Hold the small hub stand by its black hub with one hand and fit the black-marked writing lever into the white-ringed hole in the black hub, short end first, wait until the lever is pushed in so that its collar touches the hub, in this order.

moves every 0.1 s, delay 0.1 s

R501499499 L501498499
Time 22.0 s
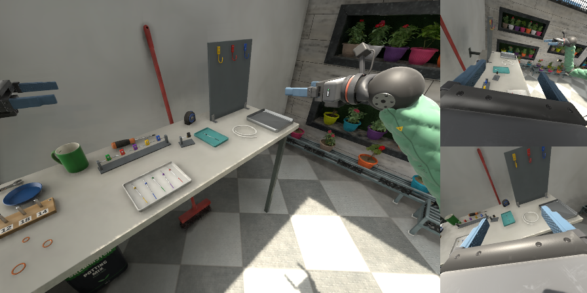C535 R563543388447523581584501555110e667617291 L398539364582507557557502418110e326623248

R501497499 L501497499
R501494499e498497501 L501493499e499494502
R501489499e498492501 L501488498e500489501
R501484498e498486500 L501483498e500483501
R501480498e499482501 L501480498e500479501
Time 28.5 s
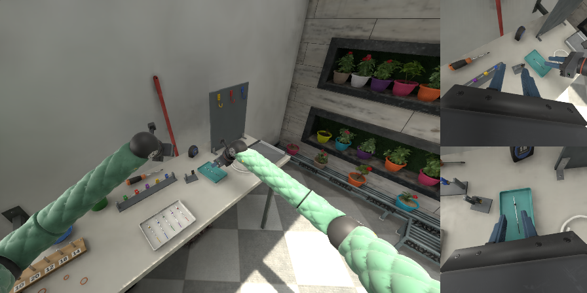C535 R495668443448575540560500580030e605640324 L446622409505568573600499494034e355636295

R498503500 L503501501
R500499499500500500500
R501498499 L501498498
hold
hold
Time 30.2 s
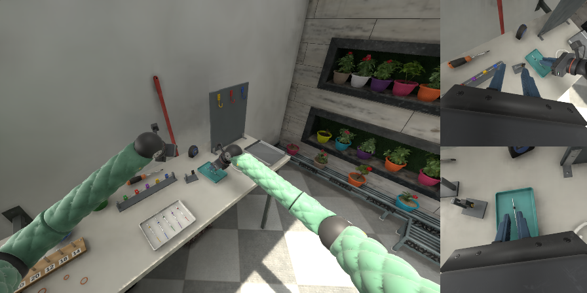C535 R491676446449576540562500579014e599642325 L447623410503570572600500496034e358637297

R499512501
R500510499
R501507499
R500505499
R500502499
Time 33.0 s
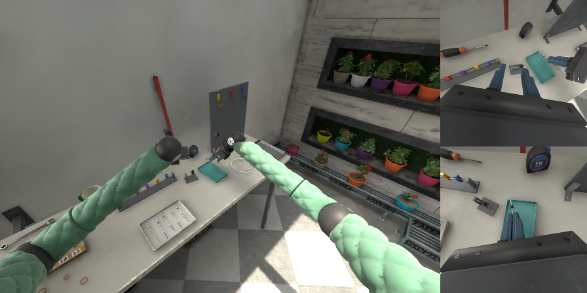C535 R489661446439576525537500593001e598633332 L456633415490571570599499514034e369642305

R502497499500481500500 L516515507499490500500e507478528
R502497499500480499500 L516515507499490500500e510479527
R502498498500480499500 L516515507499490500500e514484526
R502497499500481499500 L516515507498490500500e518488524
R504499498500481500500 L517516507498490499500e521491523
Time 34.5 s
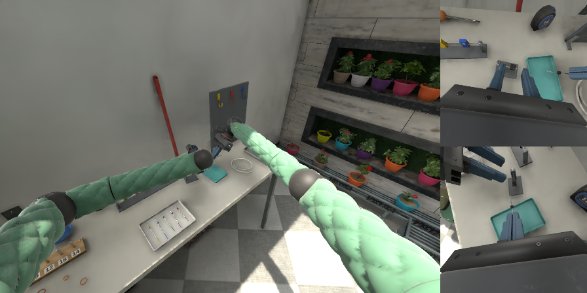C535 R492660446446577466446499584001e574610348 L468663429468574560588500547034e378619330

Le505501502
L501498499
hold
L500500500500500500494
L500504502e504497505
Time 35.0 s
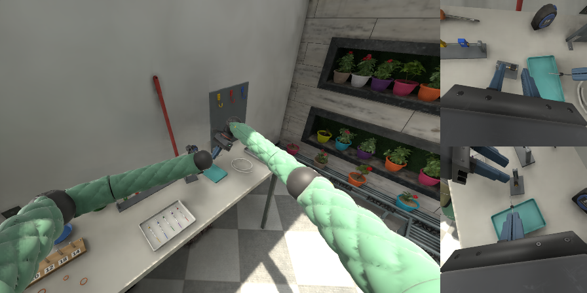C535 R492660446447577464444500583001e573610348 L467664430468574559588500547034e377618330

L499509504e504491508
L498512507500500499500e505492508
L497513507
L497511506
L497508504
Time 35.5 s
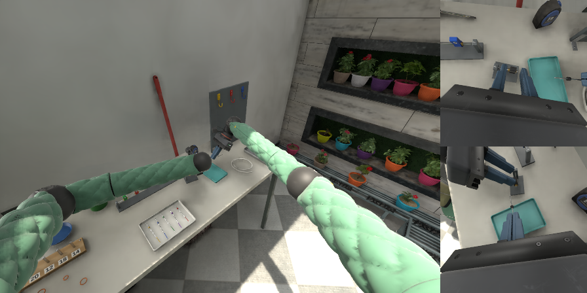C535 R492660446447577464444500583001e573609348 L466669433469574559588500547028e377615332

L498506504
L499503502
L501500500
hold
L501498499500500500472
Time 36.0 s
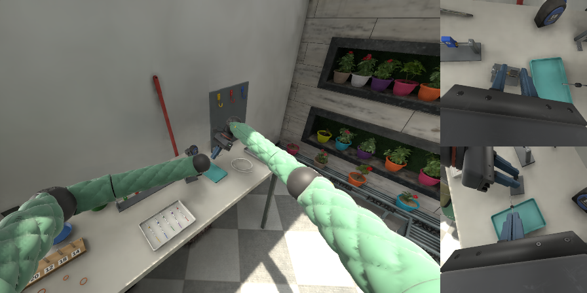C535 R492660446447577464444500583001e573610348 L465673435469574559588500547028e377616332

hold
hold
hold
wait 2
L501491499
L501485499500501500500
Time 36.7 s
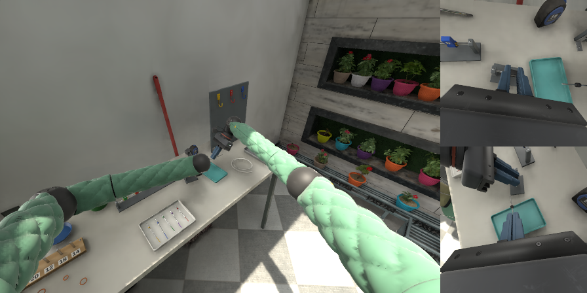C535 R492660446447577464444500583001e573609348 L465673435469575559588500547014e377616332

L501480499500505500500
L502481498500510501500
L502486498500515501500
L503493498500518500500
L501497498500518500500
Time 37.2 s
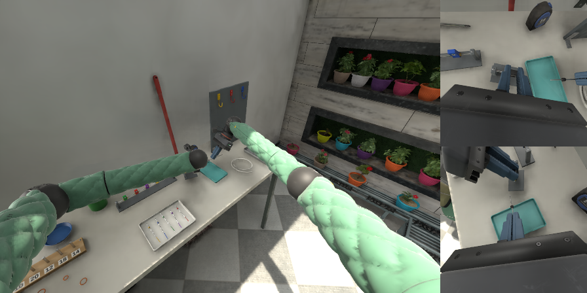C535 R492660446447577464444500583001e573610348 L466665434477574563594500535014e373612331

L502497498500518500500e487491495
L502497498500519500500
L503497498500519500500
L503497497500519500500
L502497497500518500500
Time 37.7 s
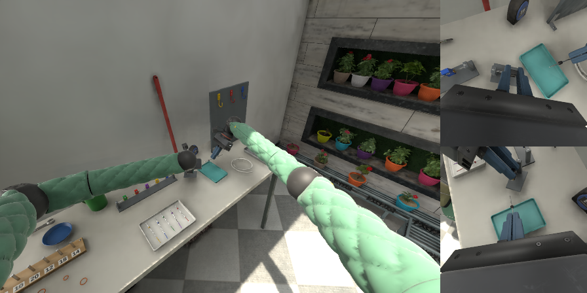C535 R492660446447577464444500583001e573609348 L466665434499575567600500501014e363606326

L502497496500518500500
L502497496500519500500e491488498
L502497496500519500500e492487499
L501497497500519500500e494487500
L501498496500518500500
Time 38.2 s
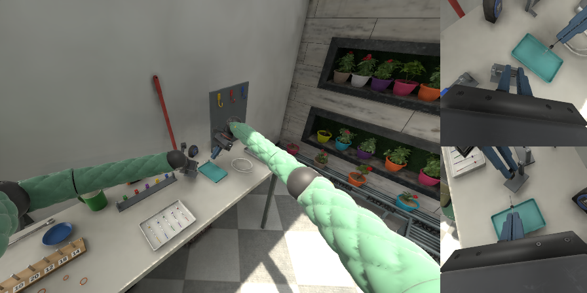C535 R492660446447577464444500583001e573609348 L467664433522575563595500468014e356600323

L502497496500518500500
L502497495500518501500
R500498498 L502497495500519501500
R496500495 L502497496500519500500e501484507
R491502491501500499500 L501497495500518500500e502484508
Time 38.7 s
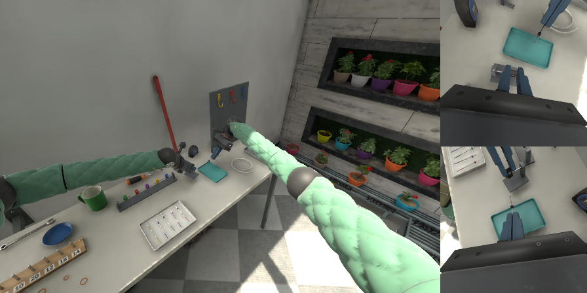C535 R493660446447577464444500583001e573610348 L468664431541575552579500439014e352593322

R485504487 L501496495500516500500
R481504485 L501496496500513500500
R480503485 L501497497500510500500
R483500487 L500498497501508500500
R488499490
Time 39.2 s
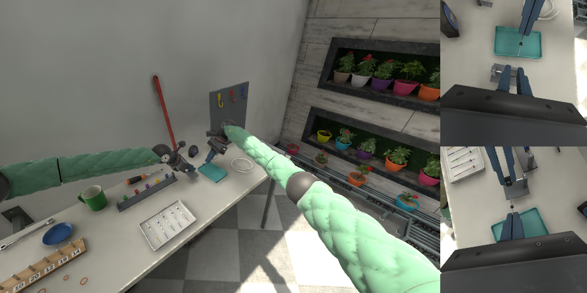C535 R484663440448578465444500583001e573614347 L468664430553575539560500420014e351587323

R493498492 L501498498
R497498495
hold
hold
hold
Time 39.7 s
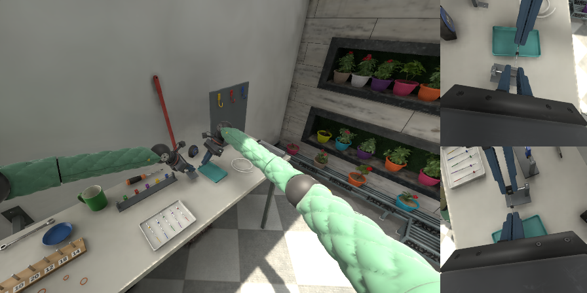C535 R480663438448578465444500583001e573615346 L468664429555574538557500418014e351587323

R500498498
R499499499500499501500
R498500498
hold
R498499497
R497498496
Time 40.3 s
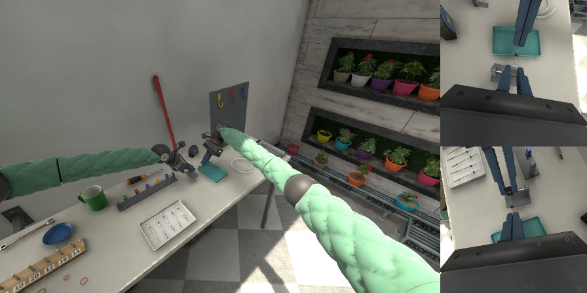C535 R479663437448577464443499582001e572616346 L468664429555574538557500418014e351587323

R496498495
R497498495
R497498495
R497498496
R496498496
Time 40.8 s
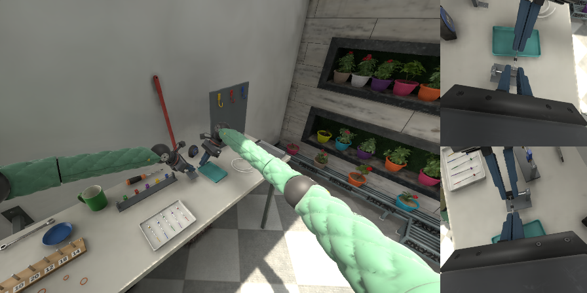C535 R477663436448577464443499582001e572616345 L468664429555574538557500418014e351587323

R496498495
R496498495
R495498495 L502497499
R494498494
R501498498500500500500 L501498498
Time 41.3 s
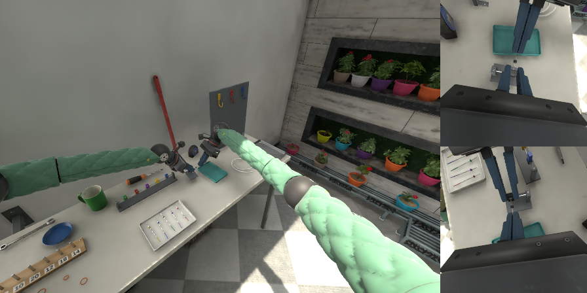C535 R476663435448578464443500582001e571617345 L468664429555575538557500418014e350587322

L502498499
hold
hold
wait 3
R500498498499500501500
R500499498499500502500
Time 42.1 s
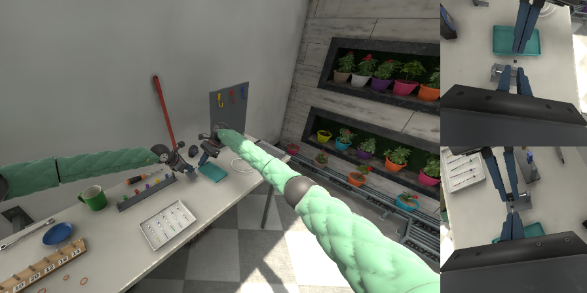C535 R476663435448578464443500582001e572617345 L468664429555574538557500418014e350587322

R499499498
R499499497
R498498496
R498498496
R497498496
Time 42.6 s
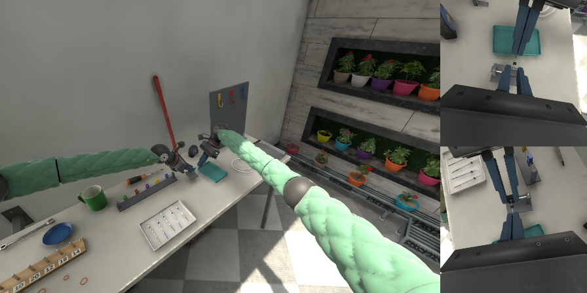C535 R475664434447576464443500582001e571617345 L468664429555574538557500418014e350587322

R496498495
R496498495
R496498496
R497498496
R497498495
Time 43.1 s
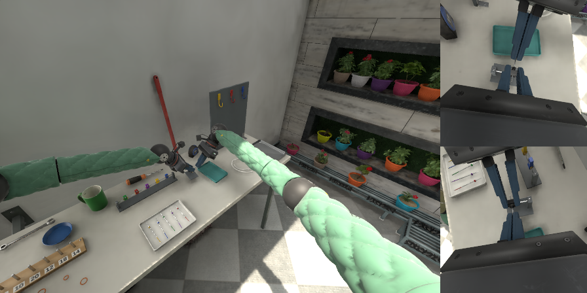C535 R472664433447576464443500582001e571618345 L468664429555574538557500418014e350587322

R498498496
hold
R498498497
hold
R499498497499499500529
R500498498
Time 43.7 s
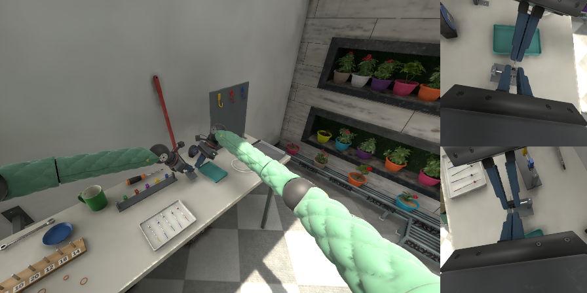C535 R472664432447577464443500582001e571618345 L467664429555575538557500418014e350587322

R501498499500500501500
hold
R503498499
hold
hold
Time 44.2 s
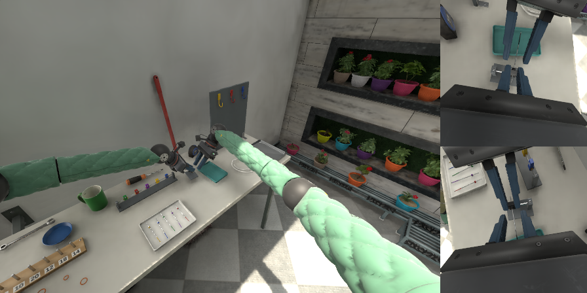C535 R472664432447576463443500582030e570618345 L468664429555574538557500418014e350587322

R502494499
R504487501
R511475506
R518463510
R524457514 L501499501
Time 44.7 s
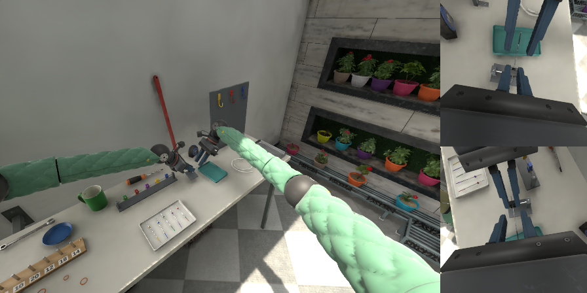C535 R475657434447576464443500582030e572616346 L468664429555574538557500418014e350587322

R527456516 L501502504
R525461515 L502507509
R521467513 L502511512500500500500
R517474510 L501513510
R513481506 L501512504
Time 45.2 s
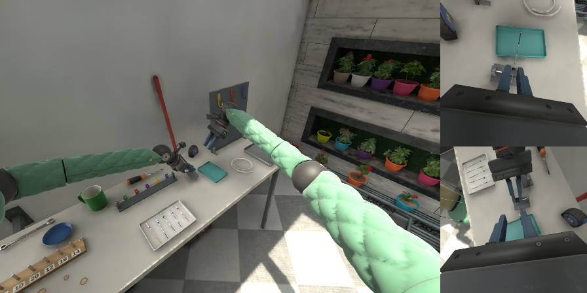C535 R487638443447576464443499582030e577604350 L468668434555575537557500417014e353589324

R508486503 L501509500
L500504499
L500501498
L501499498
hold
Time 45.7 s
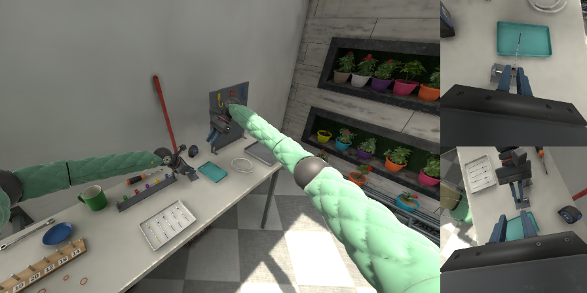C535 R489634444447576463443500582030e578601351 L468672434555574538557500418014e355592325

hold
hold
L501499499
hold
hold
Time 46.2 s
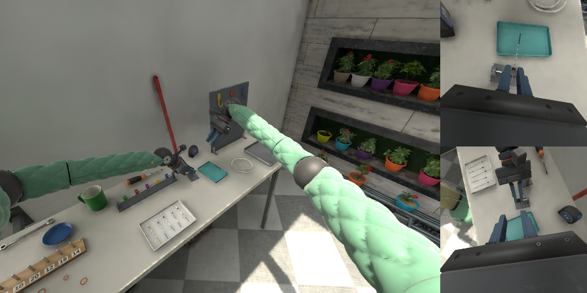C535 R489634444447576463443500582030e578601351 L468672435555574538557500418014e355592325

hold
R501498498 L501498498
hold
hold
hold
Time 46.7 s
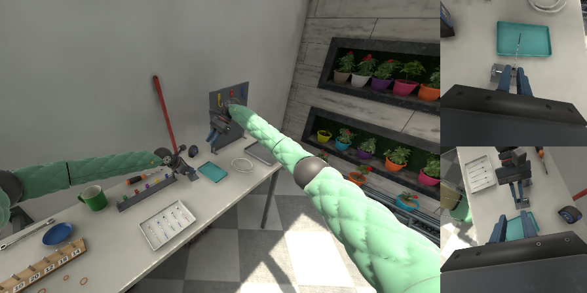C535 R489634444447576463443500582030e578601351 L468672434555574538557500418014e355592325

L501497498
hold
hold
hold
L501498499500500500516
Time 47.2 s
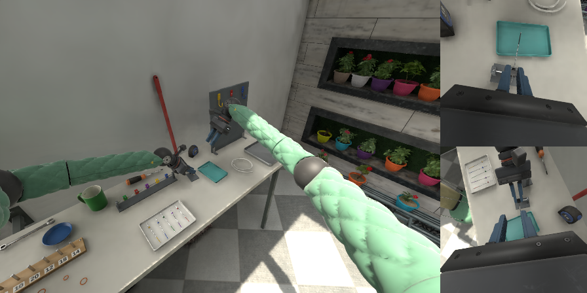C535 R489634444447576463443500582030e578601351 L468672434555575538557500418014e354592325

hold
hold
hold
hold
L499494497
L495488495
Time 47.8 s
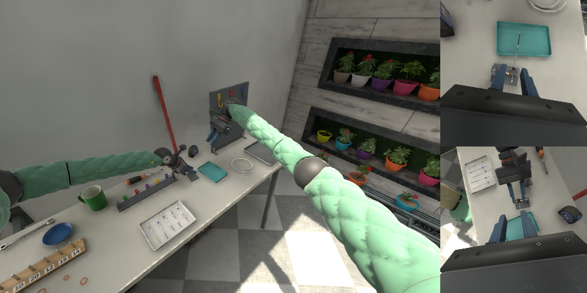C535 R489634444447576463443500582030e578601351 L468672434555575537557500418030e355592325

L488476491
L482464486
L478456484
R501498498 L478456482
L481460485e485484488
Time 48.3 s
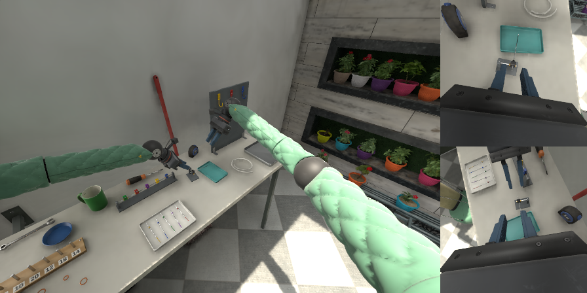C535 R489634444447576463443500582030e578601351 L459657429555574538557500418030e346585318

L485468488499500500500e489486491
L488475491
L491481492
L496488495
hold
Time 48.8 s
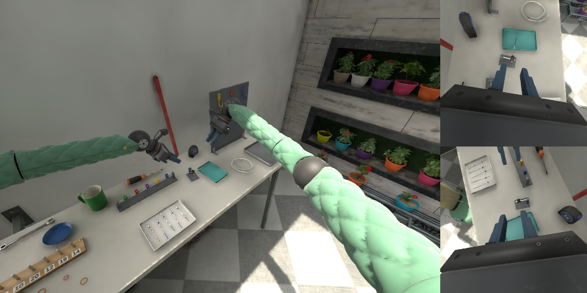C535 R489634444447576463443500582030e578601351 L452643424555575537557499418030e338577311

L501498498
hold
hold
hold
L501498499
